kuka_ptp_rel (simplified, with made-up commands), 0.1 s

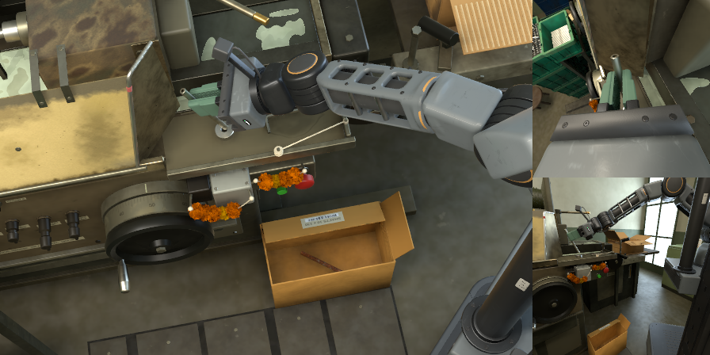R joints -92 48 75 99 25 66, -30 707 979, -45 79 -42, 87 50 0, 9. Torso joints 458. Camera -461 198 2188, 29 27 -92, 57 -82 -6

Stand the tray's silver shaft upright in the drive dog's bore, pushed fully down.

PTP_REL {A1 0.02, A2 0.25, A3 -0.09, A4 0.32, A5 0.05, A6 -0.37}
GRIP(0.0)
